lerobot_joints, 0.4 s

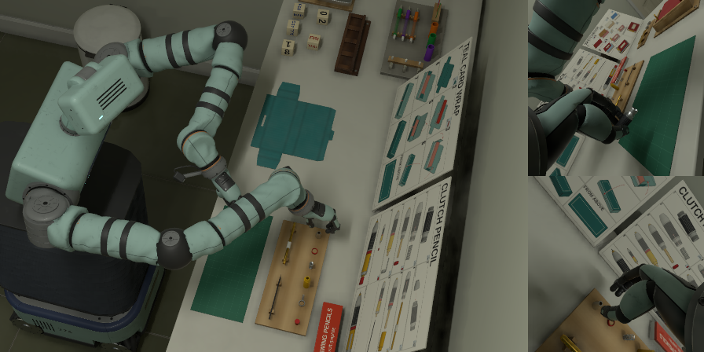R joints 113 32 -76 60 -136 80 -149, 737 -12 62, 0 0 -100, 100 8 0, 28, tips 12 19 104, 18 59 105, 4 60 105. L joints 124 49 -89 122 73 -78 104, 527 -31 79, 24 -3 -97, -82 53 -22, 10, tips 13 -27 104, 18 -49 105, 3 -49 105. Torso joints 93. Base. Camera 794 -969 1777, -11 52 -84, 97 24 2
{"right_j1.pos": 113.1, "right_j2.pos": 31.8, "right_j3.pos": -76.2, "right_j4.pos": 60.0, "right_j5.pos": -136.0, "right_j6.pos": 79.9, "right_j7.pos": -149.3, "right_grip.pos": 34, "right_thumb_x.pos": 12.4, "right_thumb_y.pos": 19.4, "right_thumb_z.pos": 104.2, "right_index_x.pos": 17.7, "right_index_y.pos": 59.3, "right_index_z.pos": 105.0, "right_middle_x.pos": 3.5, "right_middle_y.pos": 59.9, "right_middle_z.pos": 105.1, "left_j1.pos": 124.1, "left_j2.pos": 49.0, "left_j3.pos": -88.6, "left_j4.pos": 122.4, "left_j5.pos": 72.8, "left_j6.pos": -77.6, "left_j7.pos": 103.7, "left_grip.pos": 12, "left_thumb_x.pos": 12.9, "left_thumb_y.pos": -26.6, "left_thumb_z.pos": 104.0, "left_index_x.pos": 18.0, "left_index_y.pos": -49.3, "left_index_z.pos": 104.7, "left_middle_x.pos": 3.1, "left_middle_y.pos": -48.7, "left_middle_z.pos": 105.3, "t1.pos": 92.9, "forward.pos": 0.0, "left.pos": 0.0, "turn_left.pos": 0.0}

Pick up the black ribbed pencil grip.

{"right_j1.pos": 113.3, "right_j2.pos": 32.0, "right_j3.pos": -76.2, "right_j4.pos": 60.2, "right_j5.pos": -136.0, "right_j6.pos": 80.0, "right_j7.pos": -149.3, "right_grip.pos": 35, "right_thumb_x.pos": 12.1, "right_thumb_y.pos": 18.7, "right_thumb_z.pos": 104.4, "right_index_x.pos": 17.7, "right_index_y.pos": 59.5, "right_index_z.pos": 104.5, "right_middle_x.pos": 3.5, "right_middle_y.pos": 60.1, "right_middle_z.pos": 105.2, "left_j1.pos": 130.2, "left_j2.pos": 38.9, "left_j3.pos": -93.7, "left_j4.pos": 111.6, "left_j5.pos": 93.6, "left_j6.pos": -90.1, "left_j7.pos": 128.7, "left_grip.pos": 0, "left_thumb_x.pos": 14.4, "left_thumb_y.pos": -45.5, "left_thumb_z.pos": 97.1, "left_index_x.pos": 17.2, "left_index_y.pos": -38.3, "left_index_z.pos": 100.2, "left_middle_x.pos": 3.6, "left_middle_y.pos": -41.4, "left_middle_z.pos": 102.0, "t1.pos": 91.9, "forward.pos": -0.1, "left.pos": 0.2, "turn_left.pos": 0.0}
